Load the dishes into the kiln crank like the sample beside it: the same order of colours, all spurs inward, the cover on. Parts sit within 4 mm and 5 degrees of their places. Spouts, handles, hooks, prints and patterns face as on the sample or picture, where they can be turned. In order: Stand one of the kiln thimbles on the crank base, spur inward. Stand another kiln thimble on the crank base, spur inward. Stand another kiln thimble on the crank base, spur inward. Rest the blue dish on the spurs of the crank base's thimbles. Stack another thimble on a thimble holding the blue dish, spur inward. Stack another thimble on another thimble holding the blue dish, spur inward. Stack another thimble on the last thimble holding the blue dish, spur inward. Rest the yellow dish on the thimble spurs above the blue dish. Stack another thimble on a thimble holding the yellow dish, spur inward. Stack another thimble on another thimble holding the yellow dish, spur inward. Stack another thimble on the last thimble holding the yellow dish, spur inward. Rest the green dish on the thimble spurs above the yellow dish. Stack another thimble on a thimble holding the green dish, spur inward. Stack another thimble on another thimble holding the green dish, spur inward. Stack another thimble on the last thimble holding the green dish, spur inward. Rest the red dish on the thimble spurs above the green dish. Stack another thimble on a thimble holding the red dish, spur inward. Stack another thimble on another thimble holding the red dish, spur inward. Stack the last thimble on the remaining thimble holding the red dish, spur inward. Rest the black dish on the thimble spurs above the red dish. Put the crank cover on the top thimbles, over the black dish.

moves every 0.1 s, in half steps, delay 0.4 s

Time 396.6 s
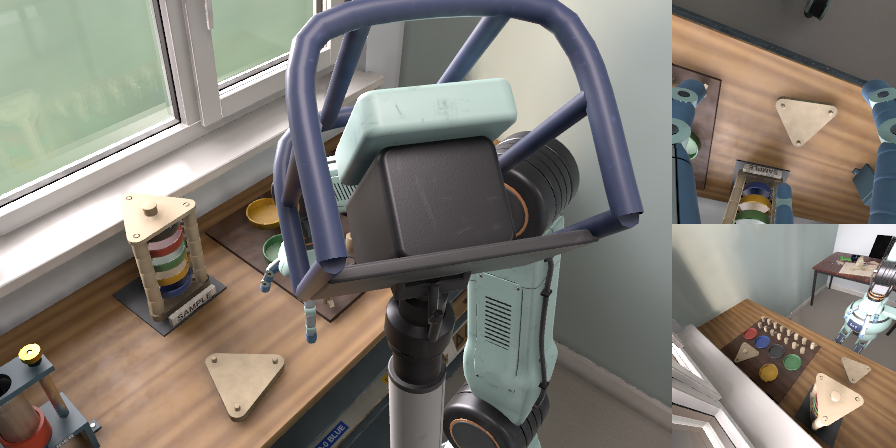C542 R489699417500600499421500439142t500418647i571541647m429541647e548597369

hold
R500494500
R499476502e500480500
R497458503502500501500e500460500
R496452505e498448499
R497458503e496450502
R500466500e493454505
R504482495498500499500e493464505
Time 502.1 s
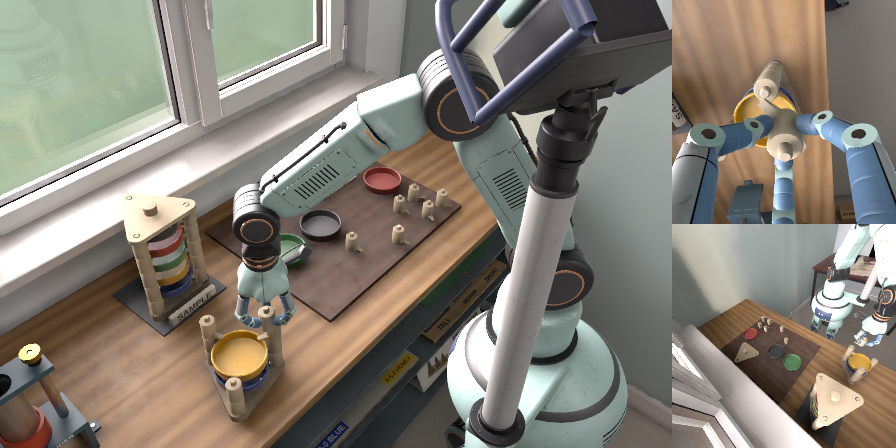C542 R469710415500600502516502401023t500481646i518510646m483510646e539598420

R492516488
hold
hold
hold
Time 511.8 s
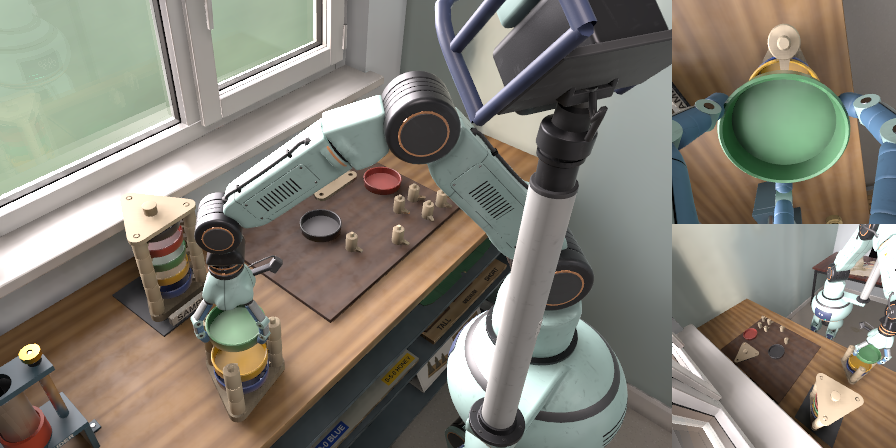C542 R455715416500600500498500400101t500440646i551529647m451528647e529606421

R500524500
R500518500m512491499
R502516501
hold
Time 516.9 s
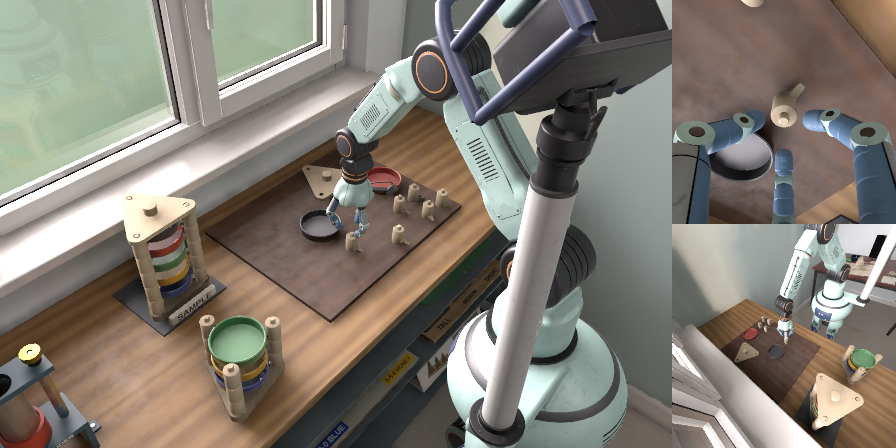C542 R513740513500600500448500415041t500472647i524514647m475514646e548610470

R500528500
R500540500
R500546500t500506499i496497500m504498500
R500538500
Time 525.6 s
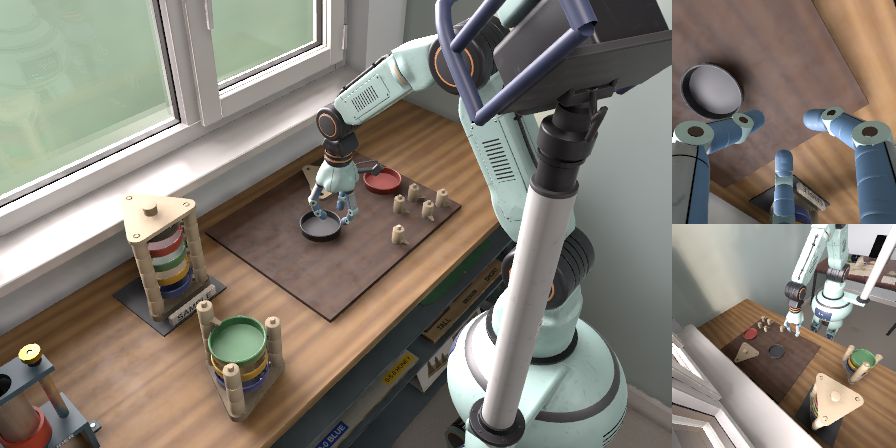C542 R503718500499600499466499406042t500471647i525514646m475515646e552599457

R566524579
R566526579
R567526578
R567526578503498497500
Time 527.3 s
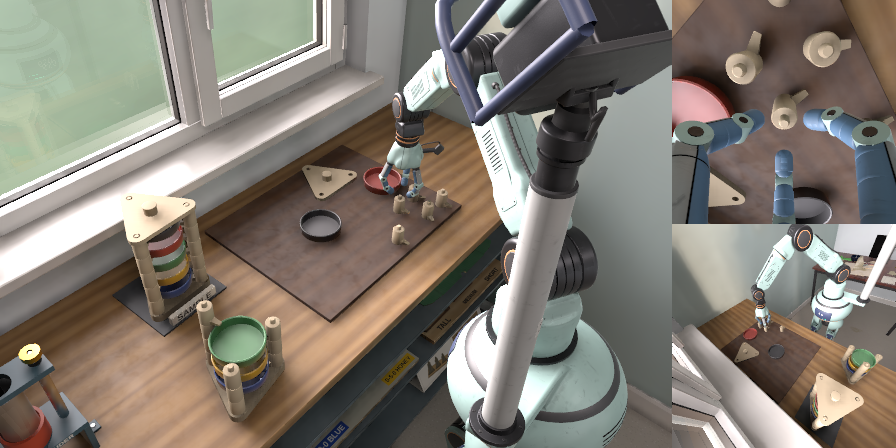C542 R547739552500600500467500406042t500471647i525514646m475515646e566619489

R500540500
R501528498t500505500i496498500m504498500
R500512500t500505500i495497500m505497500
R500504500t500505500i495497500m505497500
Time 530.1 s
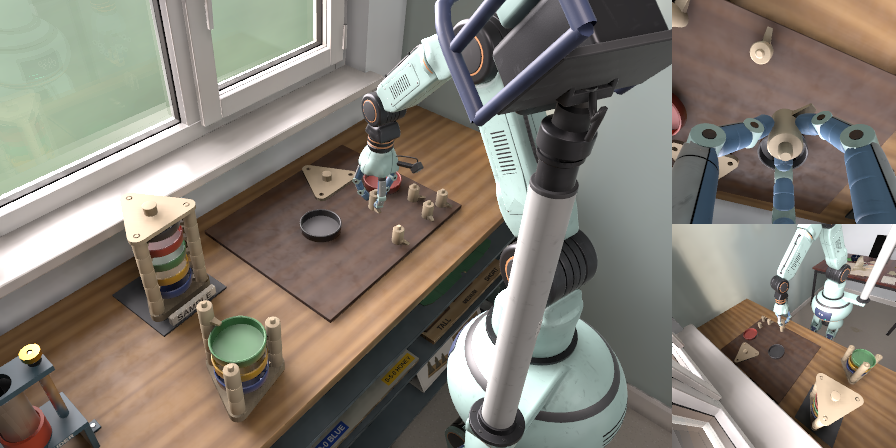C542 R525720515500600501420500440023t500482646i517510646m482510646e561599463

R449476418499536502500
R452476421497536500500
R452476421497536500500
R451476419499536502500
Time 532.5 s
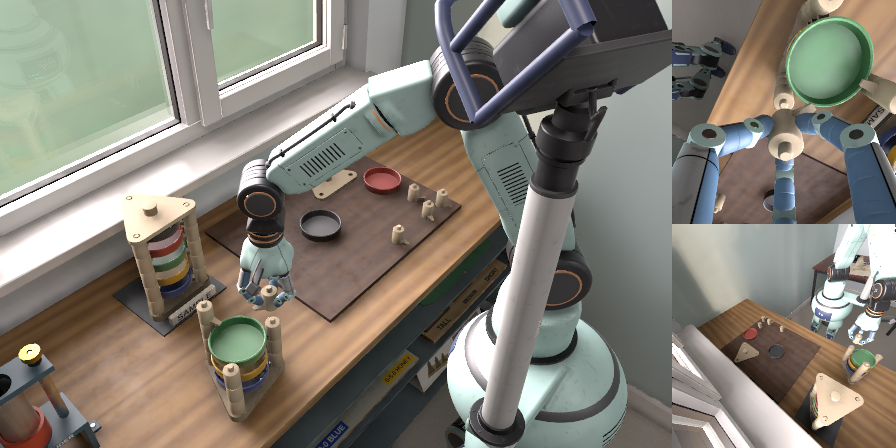C542 R472705425500600500423500564023t500482646i518510647m483510646e544595425

R502538501499502502500
R501530498
R500520500i471484479m527484482
R500518500500500500500
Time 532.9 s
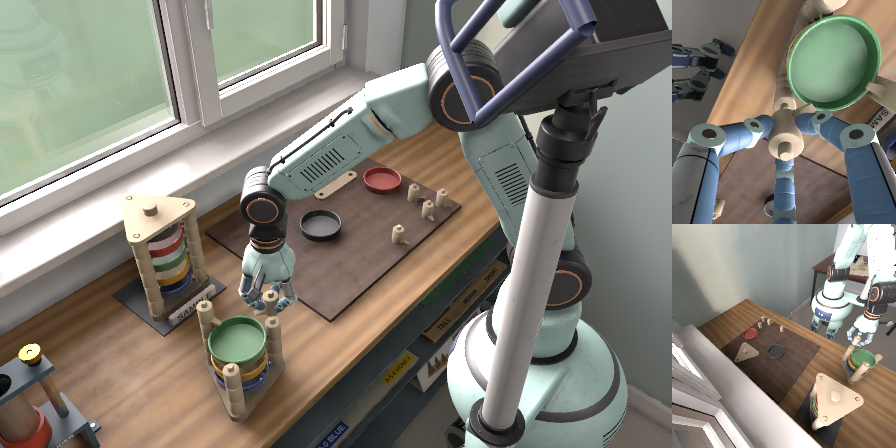C542 R472710425499600499424500564023t500482646i518510647m483510646e543596425

R500516500
R500508500
hold
hold
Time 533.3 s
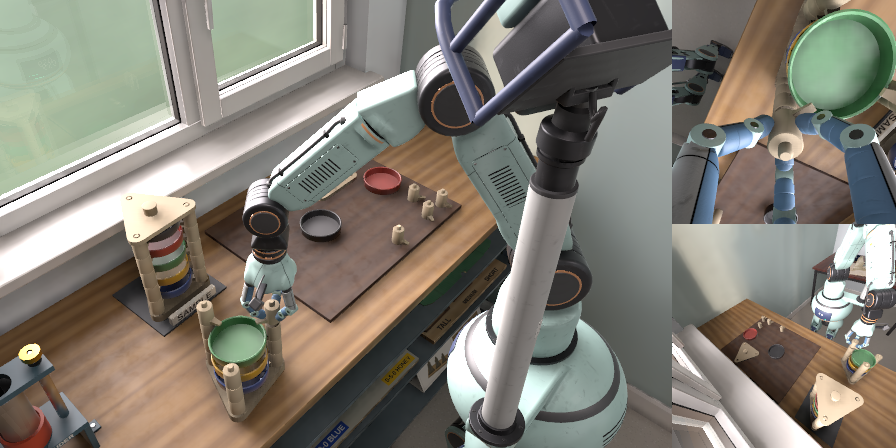C542 R472716425499600499424500565023t500482646i517510646m482510646e540598425

R500504500t500517492i478487487m522489488
Rt500506498i492495497m508496497
Rt500499500i501500500m499500500
R500498500t500497500i502501500m497501500
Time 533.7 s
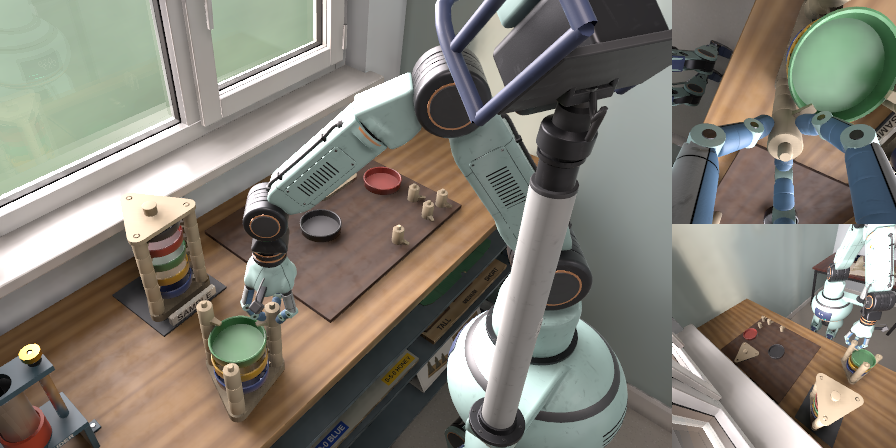C542 R472717425499600499424500565023t500482646i517510646m482510646e539598425

R500480500t500495500i504502500m496502500
R502458501t500492500i506503500m494504500
R508442509t500493500m495503500
R517440523t500496500i503502500m497502500
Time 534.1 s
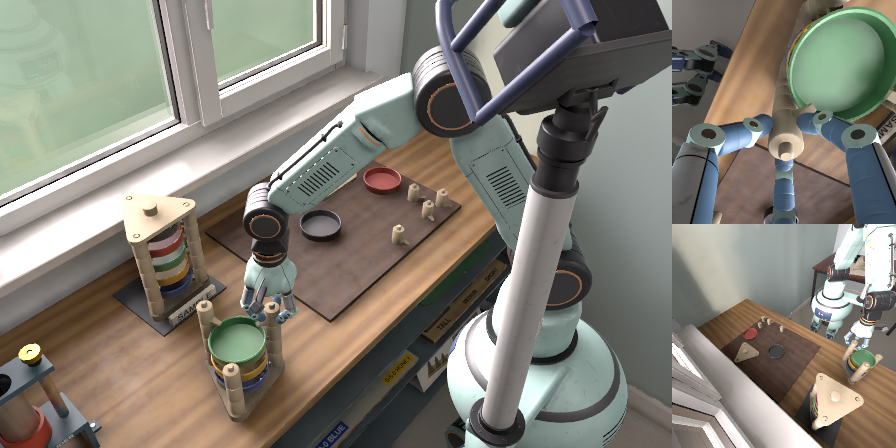C542 R472717425499600499424500565026t500481646i518511647m481511646e539598425

R533460545501496498500
R548482566501492498500
R559502578500492497500
R563516585501492498500
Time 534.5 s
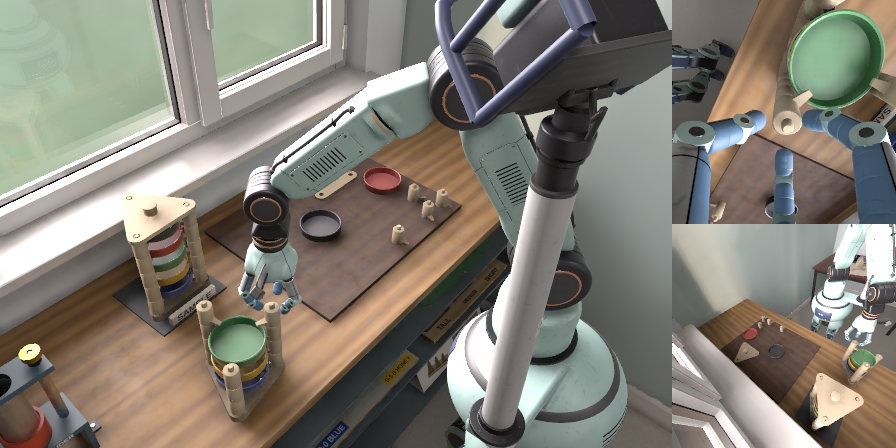C542 R473708427499600499424500565041t500472646i524514647m475514646e544595425

R564524588501492498500
R563526585501492498500
R563528585501490498500
R562530584501490498500
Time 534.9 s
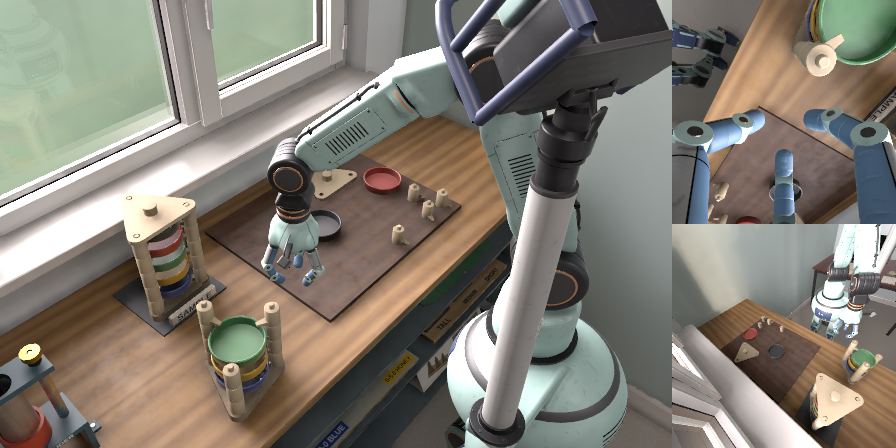C542 R483704439499600499421500562042t500472646i525515647m475514646e553591429

R563534585501492498500
R562534584503492500500
R562532584503492500500
R563532585501492498500
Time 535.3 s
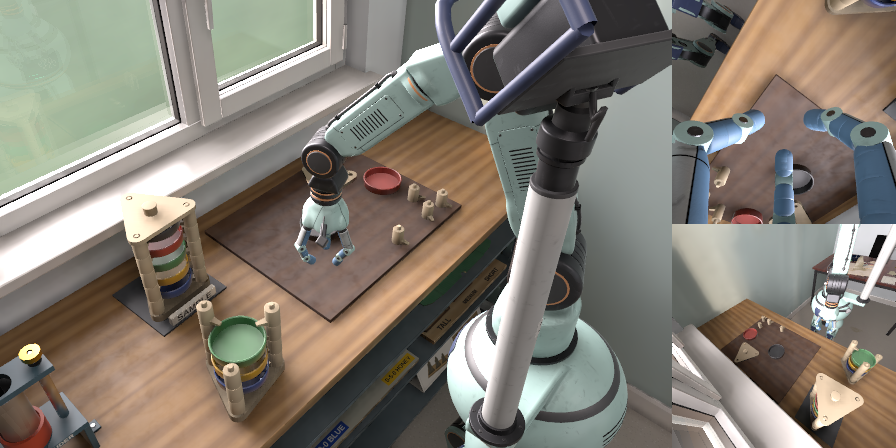C542 R499711460500600498417501555042t500472646i525515647m475514646e558590435

R565534587501490498500
R564534588501490498500
R562534587504492498500
R562532587504492498500
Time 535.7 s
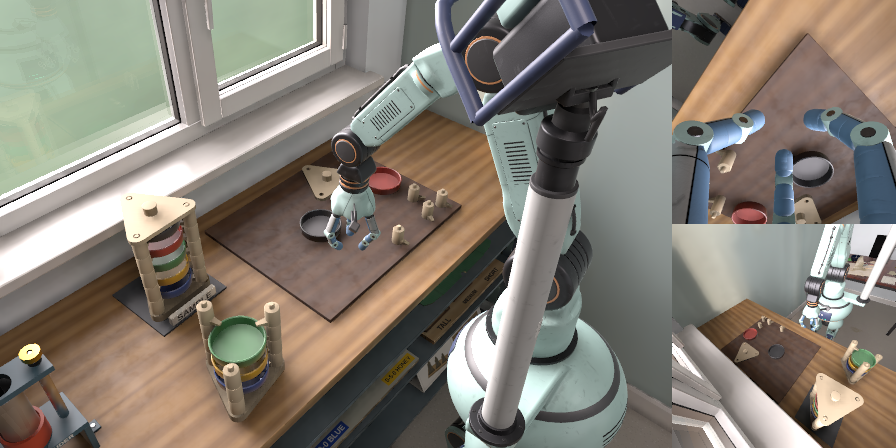C542 R512718479499600499413500550042t500472646i525515647m475514646e559591443

R562532584501492498500
R560536583501492498500
R557540577501492498500
R551544569501494498500
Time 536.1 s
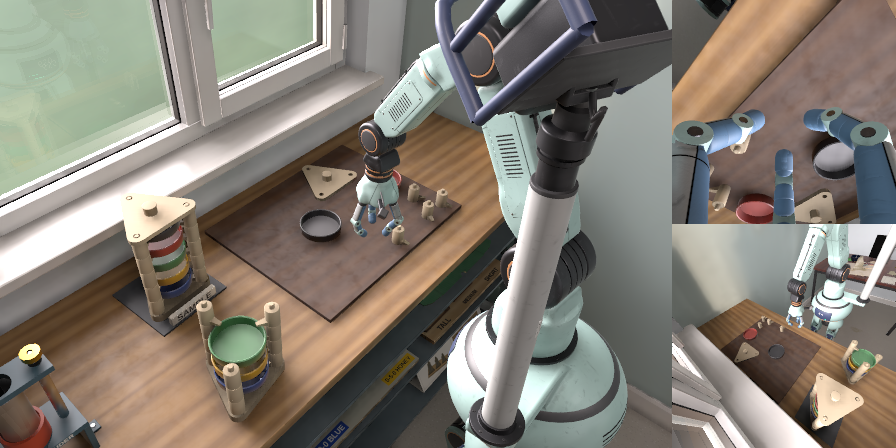C542 R527725498500600499410500544042t500472646i525515647m475514646e560595454

R534542549503496500500
R517536526
R508520509
hold
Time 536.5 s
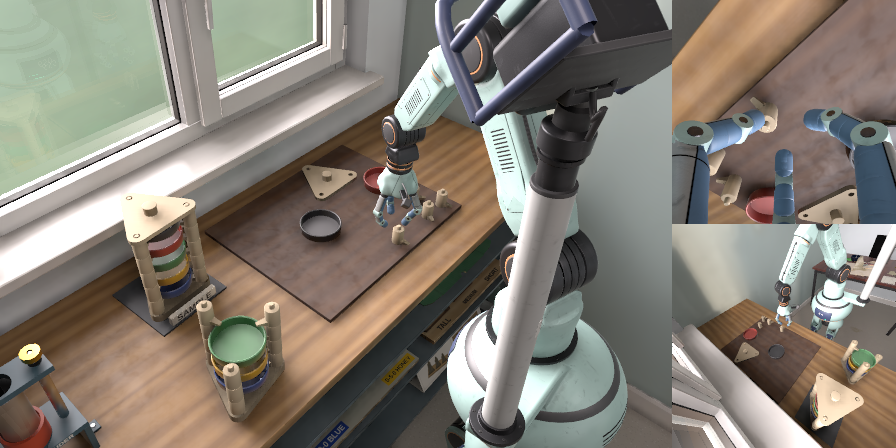C542 R540733515500600499408500538042t500472646i525515647m475514646e563601467

R500500500
hold
R500502500
R500514500
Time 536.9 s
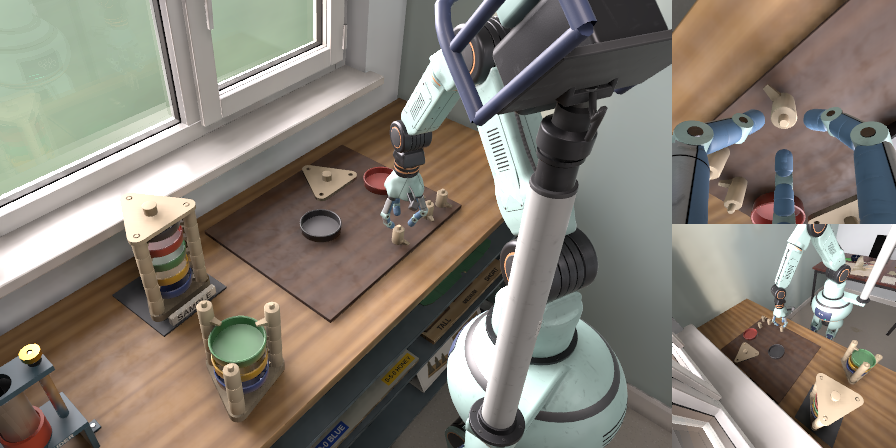C542 R543739520500600500407500537042t500472646i525515647m475514646e563606475

R500528500
R499540502
R500546500t500505500i495497500m504498500
R500540500
R500526500i495497500m504498500
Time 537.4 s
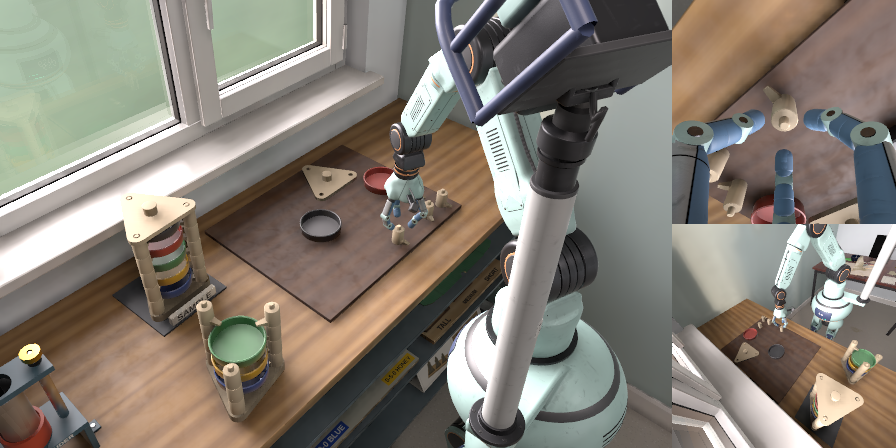C542 R543742520500600500407500537042t500472646i525515647m475514646e563607475

R500514500t500505500i495497500m504498500
Ri495497500m504498500
Rt500504500i495497499m504497500
Rt500501500i498499499m501499500
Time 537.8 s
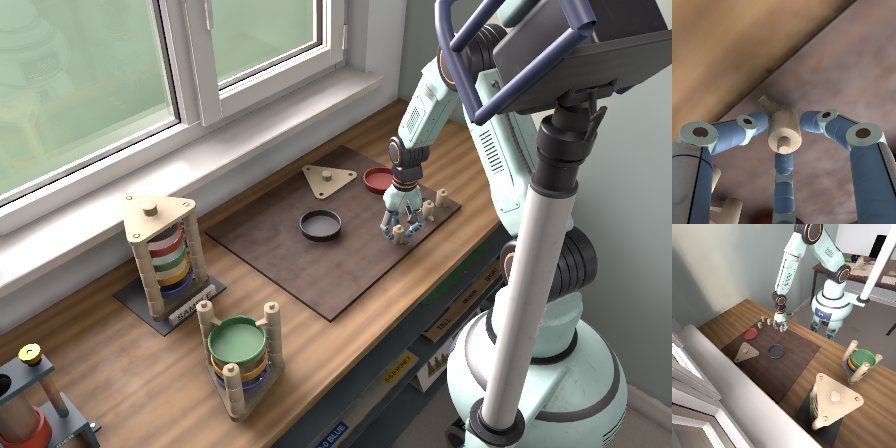C542 R543750520500600500407500537035t500475646i522513647m477513647e560612480

Rt500509496i488493493m512493494
Rt500518491i477487486m522488487
Rt500524487i471483480m529484481
Rt500522488
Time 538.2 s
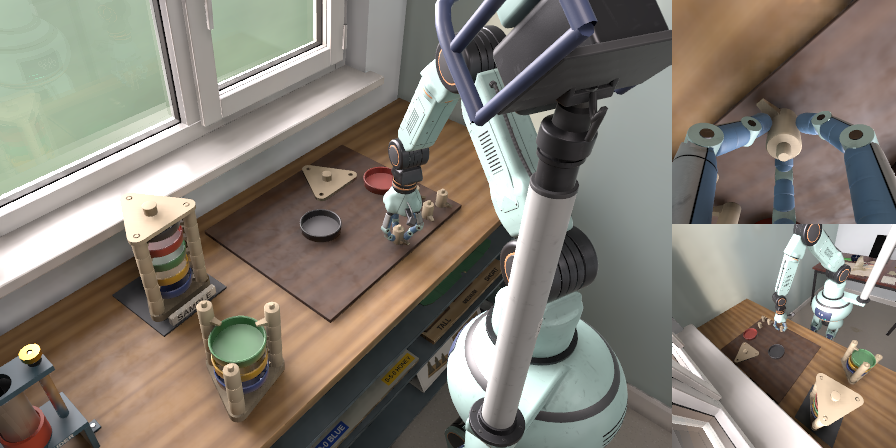C542 R543751520500600500407500537027t500479647i518511647m480511647e560613481

R500496500
R500478500m527484482
R498458499
R495434493500496500500
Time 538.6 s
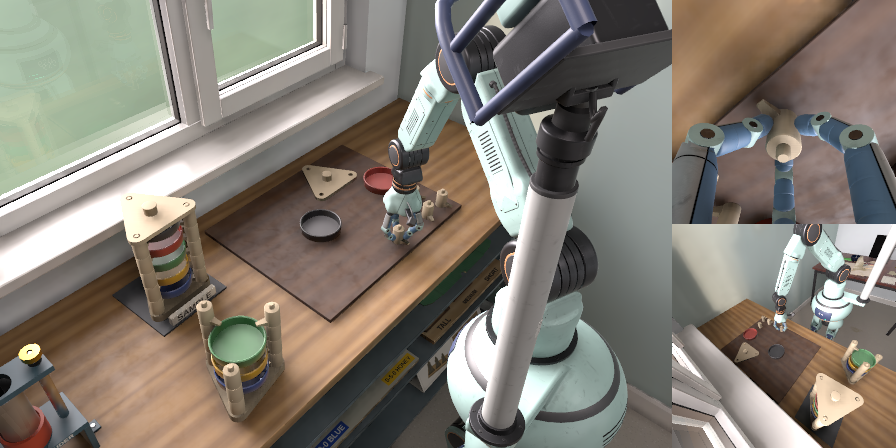C542 R543752520500600500407500537024t500481646i516510646m482510646e560613481

R489418485498492499500
R478418470498480499500
R467434455500470500500
R458448445500464500500
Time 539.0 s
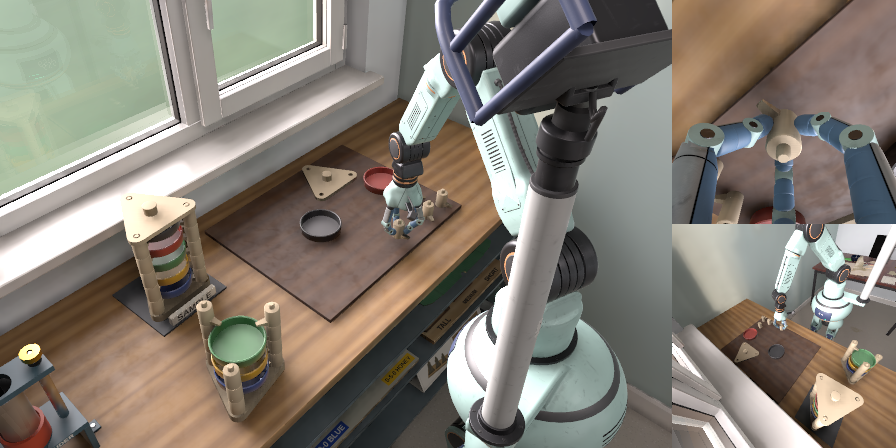C542 R543745520500600500407500537024t500481646i516510646m482510646e561610479

R456458438498464499500
R453466435498464499500
R452472434500462500500
R450474432500462500500
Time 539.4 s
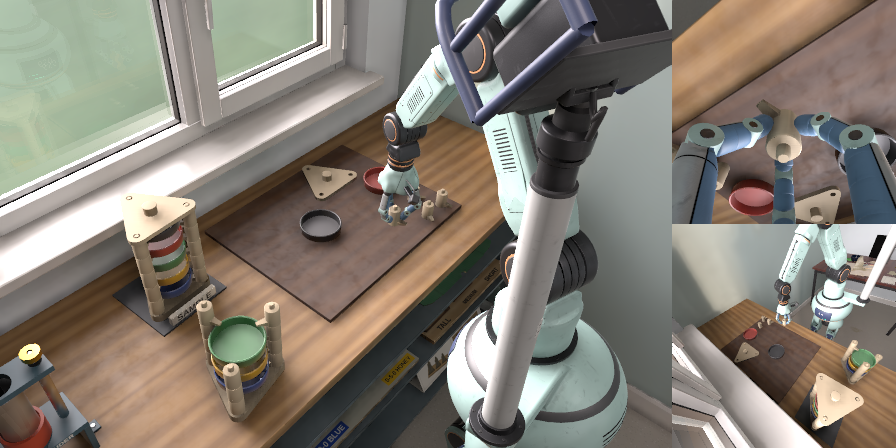C542 R538729513500600500402500520024t500481646i516510646m482510646e563600466

R452474434500464500500
R450474432499462502500
R450474432499462502500
R452474434498464499500
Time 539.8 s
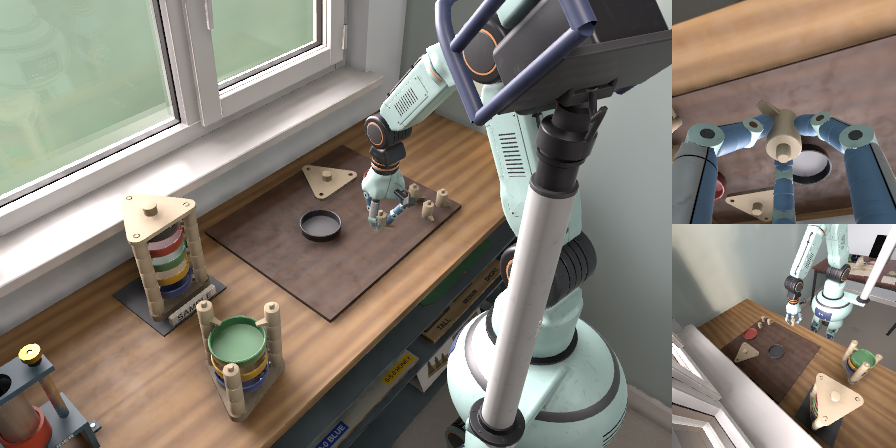C542 R527722498501600501400501492023t500481646i516510646m482510646e562594454

R453474432498464499500
R452474434499464502500i473483481
R452474434499464502500
R450472432499462502500
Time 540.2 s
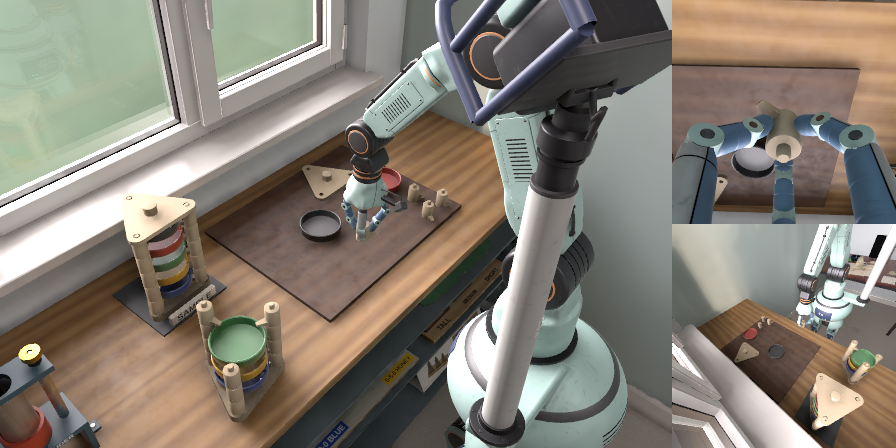C542 R517716483501600501407501464023t500481646i516510646m482510646e562591445

R452474434499462502500
R453476432498464499500
R450476432500464500500
R450478432499462502500
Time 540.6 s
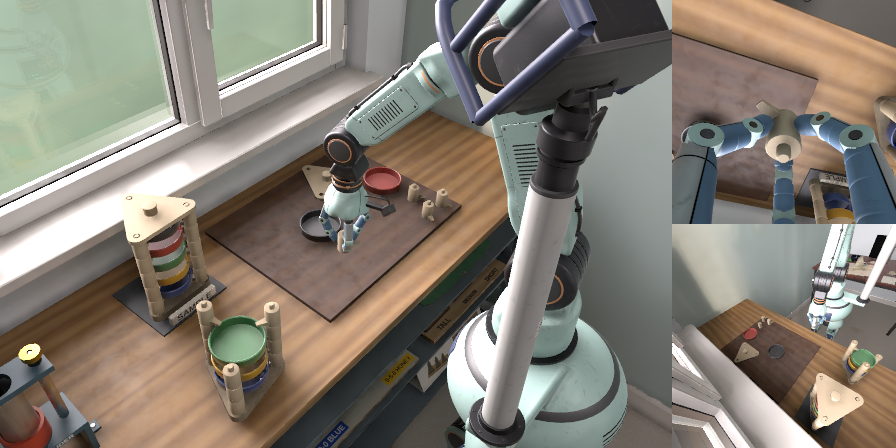C542 R506710468500600501421501439023t500481646i516510646m482510646e562589438

R452480431499462502500
R450482429499464502500
R452486431497464500500
R449488431500462500500
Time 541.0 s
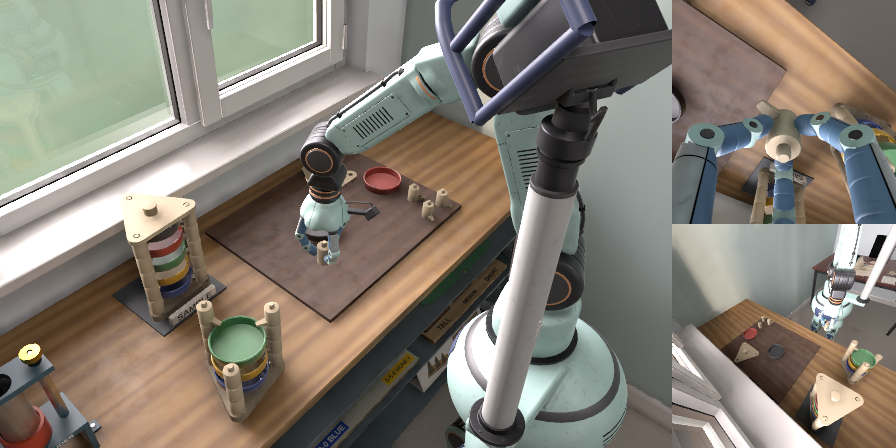C542 R495705454500600502441502419023t500481646i516510646m482510646e561588433

R447492430500462500500
R449496428499464502500
R452498431499464502500
R450498429499462502500
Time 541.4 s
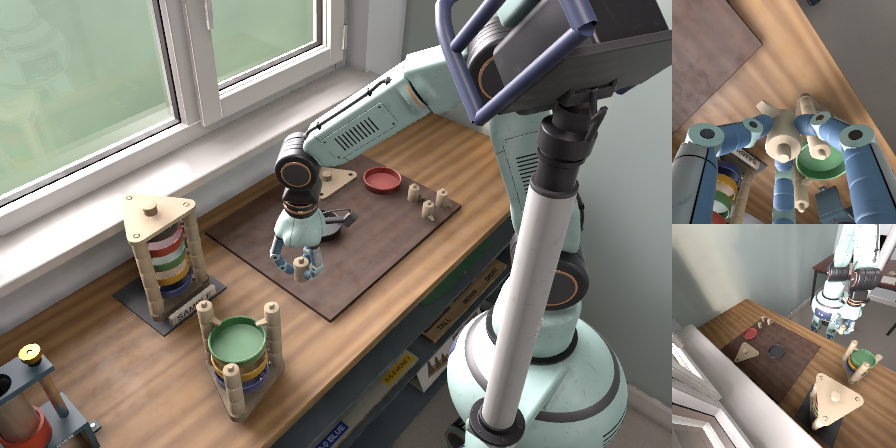C542 R485701438500600501466501406023t500481646i516510646m482510646e557589429

R452500431499464502500i473484482m528485481
R450502429499464502500
R450502429500464500500
R450508429500466500500
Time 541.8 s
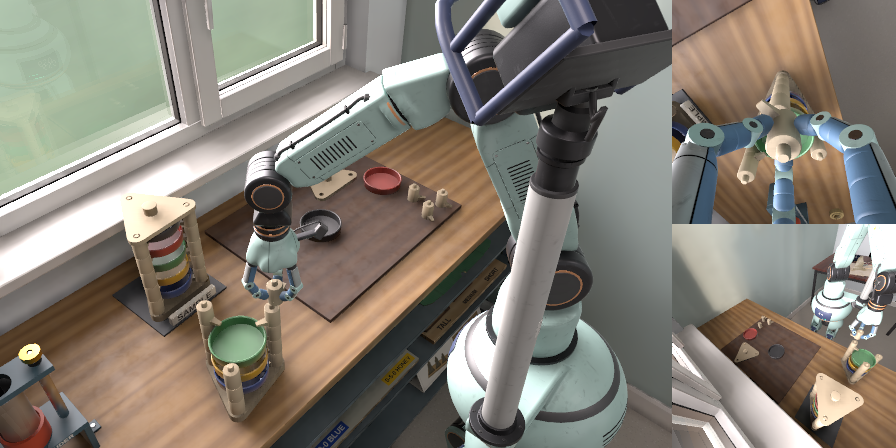C542 R473700423499600501494501400023t500481646i516509646m482510646e549592424

R453516435499472502500
R464522453499482502500
R481524473
R492516488
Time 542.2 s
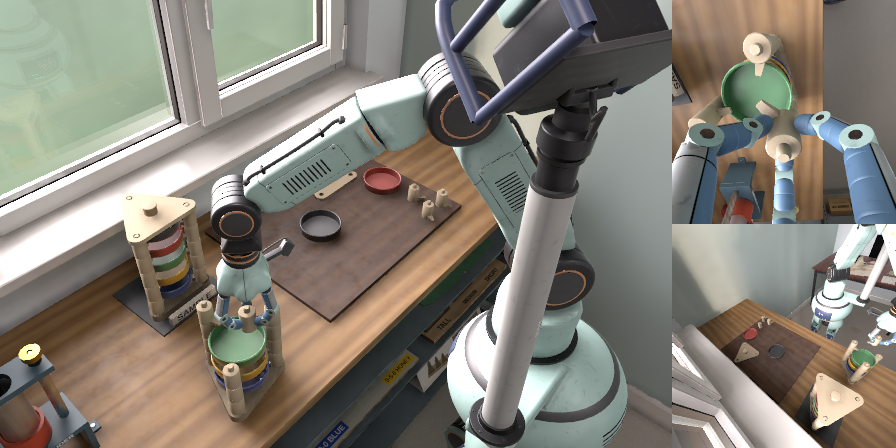C542 R464700409499600501519501402023t500481646i517509646m482511646e540597418

R497504497499500502500
hold
R502500501
R502502501
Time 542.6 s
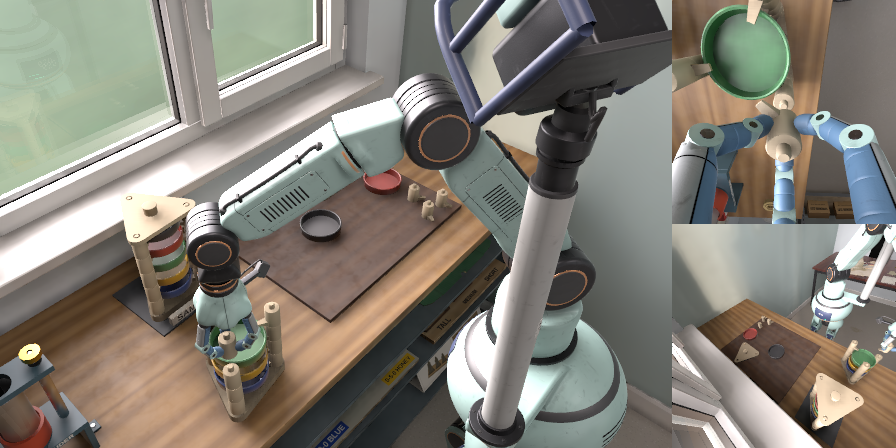C542 R456705398499600501532501405023t500481646i517509646m482511646e532603413

R500514503500502500500
R500530503500504500500
R499538502500504497500t500522488m527484482
R500536500500504497500
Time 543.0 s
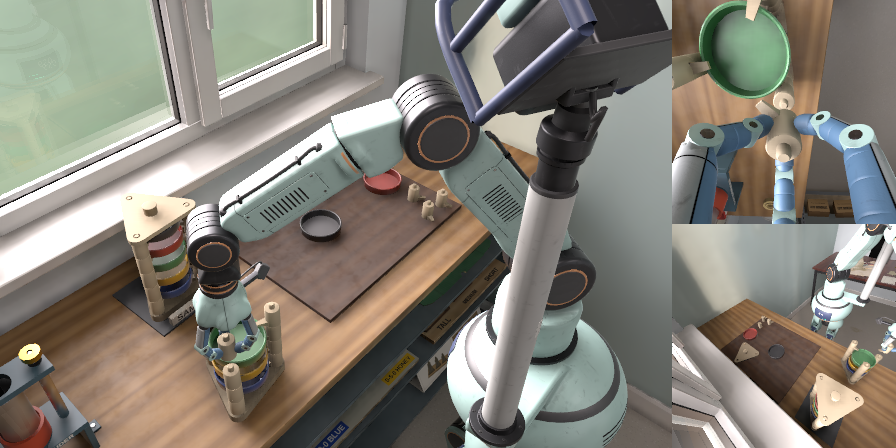C542 R456706398498600500532501405023t500481646i517509646m482511646e532603413

R500526500
R500520500
R500516500
R500516500
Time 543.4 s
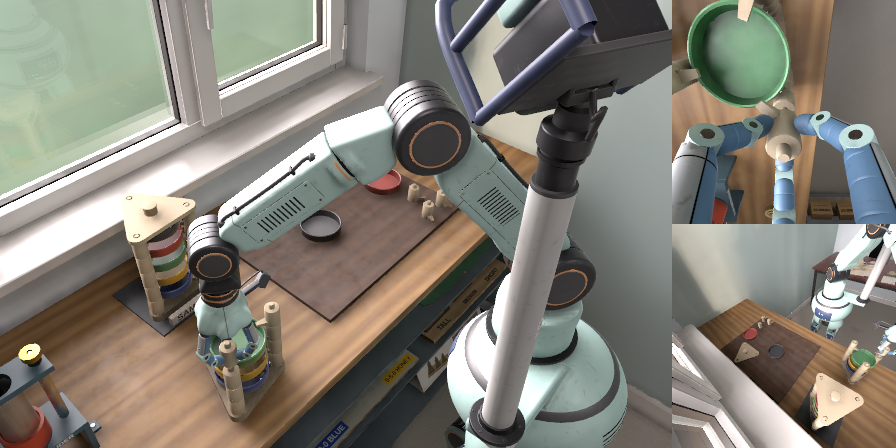C542 R455712398500600500530500405023t500481646i517509646m482511646e530605413

hold
R500502500
hold
hold
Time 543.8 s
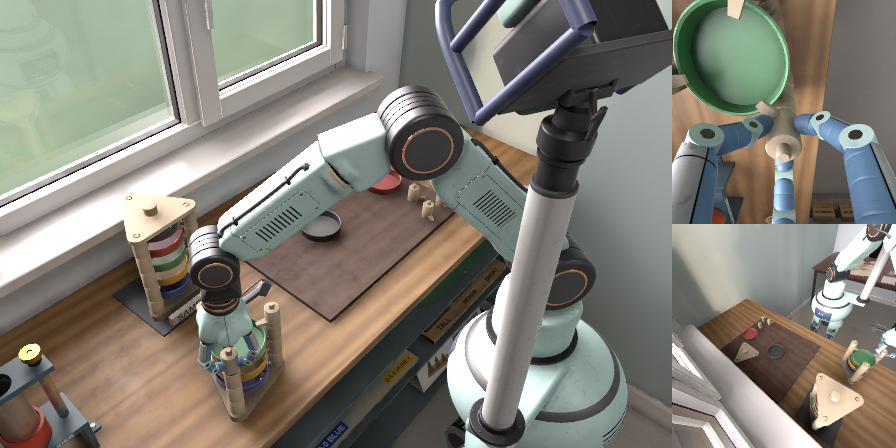C542 R455717398500600500529500404023t500481646i517509646m482511646e528607413

R500502500t500511495i485492493m514491493
Rt500501500i499500500m501500500
Rt500498500i502501500m498501500
R500498500t500496500i503502500m497502500
R500482500t500493500i507504500m495503500
R502460501t500498500i503502500m498501500
R505448512t500488500i511506500m489506500
R512448526500502500500t500477500i520511500m480511500
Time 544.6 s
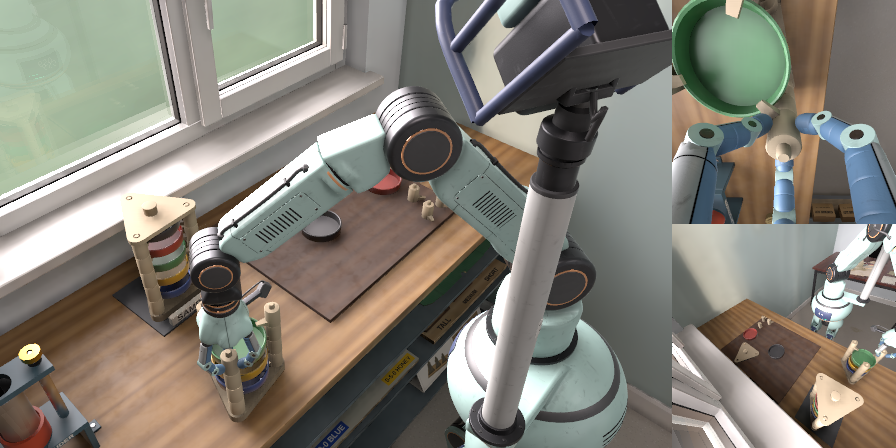C542 R455717398499600500529500404027t500479646i518510647m481512646e527608413

R525458554500504500500t500468500i528516500m471516500
R535472579500504500500t500469500i530518500m470517500
R540484594500504500500
R543496596501506498500t500487500
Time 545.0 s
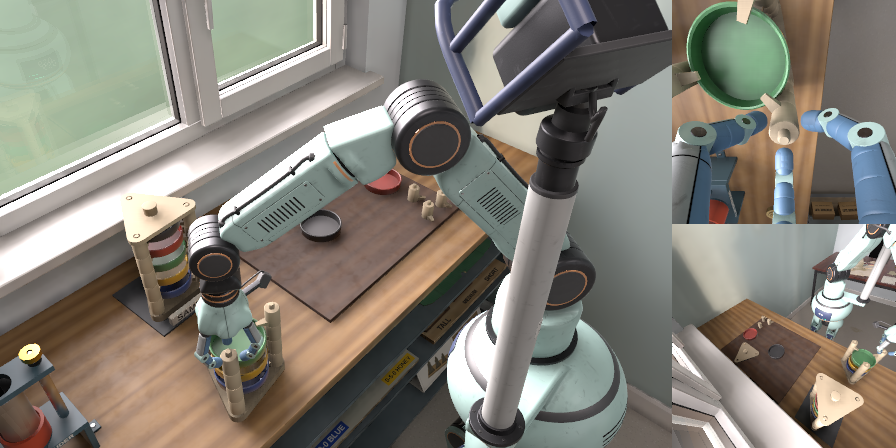C542 R456710399499600500530500404039t500473646i524514647m476514646e530605413

R544502598501506498500t500494500i504502499
R544504598501506498500
R544506598501506498500
R543508599500506500500
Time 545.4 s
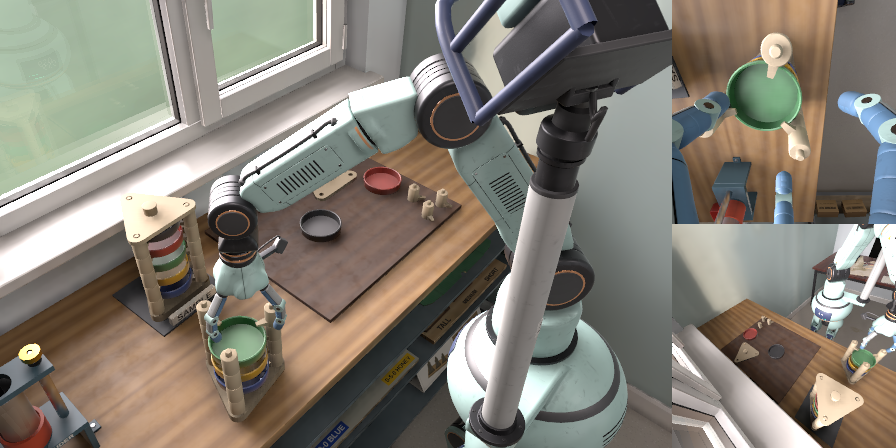C542 R463703415499600500527500404114t500436647i556533648m443533647e539598421

R544510598501506498500
R543512596501506498500
R543514596
R543516596503506500500
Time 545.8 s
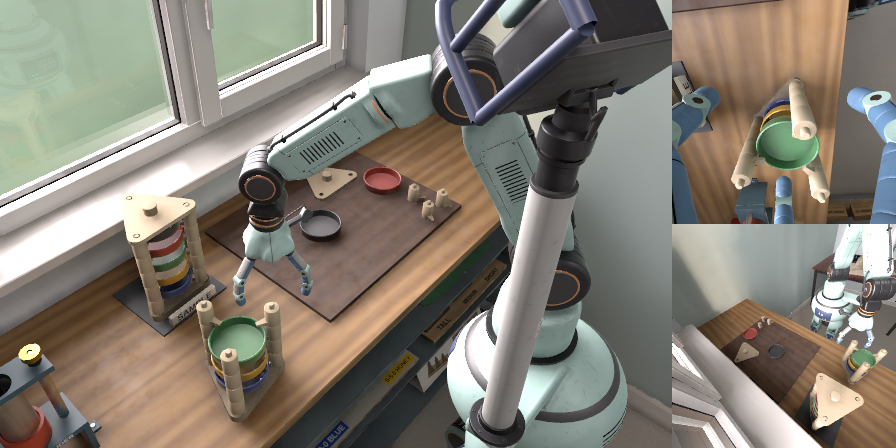C542 R473704436499600500522500402123t500430647i560535647m440535647e546595429

R541518595503506500500
R543520596501506498500
R544522598501506498500
R543522596501506498500
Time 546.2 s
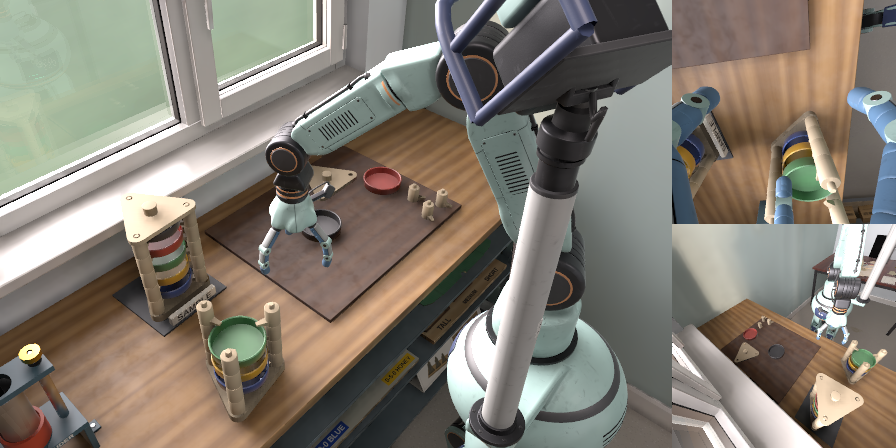C542 R482707458499600499518499402123t500430647i560535647m440535647e550594436

R543522594503506500500
R543522596503506500500
R543522596501506498500
R541522595500506500500
